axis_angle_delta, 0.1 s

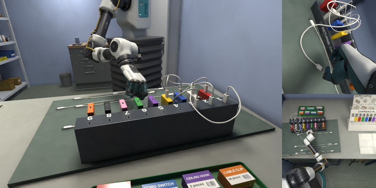R 452 -425 70, 2 -25 -97, 100 9 0, 12, tips 17 28 106, 17 65 108, 6 44 74, -10 40 66, -22 39 60. Base. Camera 918 -809 347, -68 62 -39, 68 74 -2

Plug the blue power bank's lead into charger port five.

position: 0.0 0.0 -0.6; rotation: 1.00 0.03 0.00 1.9; thumb: 0.0 0.0 0.0; index: 0.0 0.0 0.0; middle: 0.0 0.0 0.0; ring: 0.0 0.0 0.0; little: 0.0 0.0 0.0
base: 0.0 0.0 0.0
